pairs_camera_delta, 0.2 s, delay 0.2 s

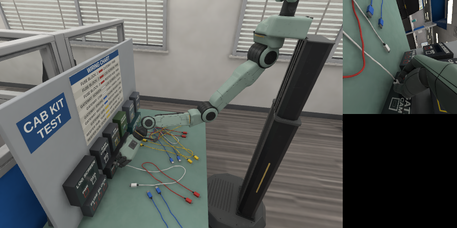R -270 264 997, -60 64 48, -17 49 -86, 0, tips 22 44 148, 23 72 151, 8 54 76, -14 52 67. Base. Camera 816, 4 -85 -53

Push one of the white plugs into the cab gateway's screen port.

position x=-4 y=+1 z=+2 rotation rx=+0.1 ry=-1.7 rz=-1.1 thumb thumb_x=+4 thumb_y=+37 thumb_z=-18 index index_x=+6 index_y=-39 index_z=-20 middle middle_x=+0 middle_y=-1 middle_z=-1 ring ring_x=+0 ring_y=+0 ring_z=+0 | base forward=+0 left=+0 turn_left=+0.0
